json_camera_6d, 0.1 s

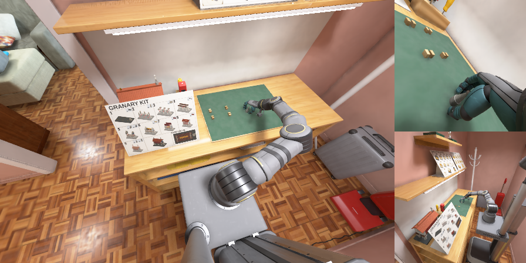R 346 -146 907, -7 43 90, -53 -78 33, 33, tips 12 17 105, 18 62 105, 4 62 105. Base. Head -15 58. Camera 716, 0 -53 -85
{"arm": {"position": [0.346, -0.146, 0.907], "rotation": [-0.847, 0.451, -0.281, -0.526, -0.784, 0.330], "gripper": 0.033, "thumb": [0.012, 0.017, 0.105], "index": [0.018, 0.062, 0.105], "middle": [0.004, 0.062, 0.105]}, "base": [0.000, 0.000, 0.000], "head": [-0.261, 1.011]}

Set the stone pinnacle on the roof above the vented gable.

{"arm": {"position": [0.346, -0.146, 0.908], "rotation": [-0.847, 0.451, -0.281, -0.526, -0.784, 0.330], "gripper": 0.025, "thumb": [0.013, 0.023, 0.105], "index": [0.018, 0.057, 0.105], "middle": [0.004, 0.058, 0.105]}, "base": [0.000, 0.000, 0.000], "head": [-0.261, 1.011]}
